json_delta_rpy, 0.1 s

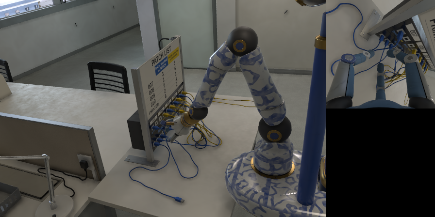R 507 -61 183, 65 -26 -71, -1 -94 34, 35, tips 0 -25 147, 22 13 147, -22 13 147. Base. Camera -11 970 938, 41 -78 -47, -91 -41 -12

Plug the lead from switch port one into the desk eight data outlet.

{"arm": {"position": {"x": -5.3, "y": 4.6, "z": -0.1}, "rotation": {"roll": -0.8, "pitch": -1.6, "yaw": -3.3}}}
